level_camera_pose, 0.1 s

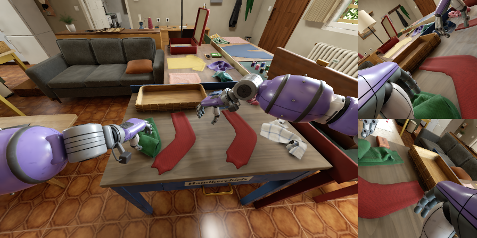R 128 390 393, 0 100 0, -77 0 64, 53, tips 15 13 124, 21 80 125, 4 81 125, -13 80 122. L -136 387 274, 7 98 19, -33 20 -92, 54, tips 15 -13 124, 21 -81 125, 4 -81 125, -13 -82 122. Base. Head -5 45. Camera 1267, 0 71 71, 100 0 0
R532597348500600500423500564053t500500500i500500500m500500500r500500500 L466597319507598519467520408054t500500500i500500500m500500500r500500500 B500500500 E500500

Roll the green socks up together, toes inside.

R532597348500600500423500564052 L466599317511596525462527411054r500499500 E500501
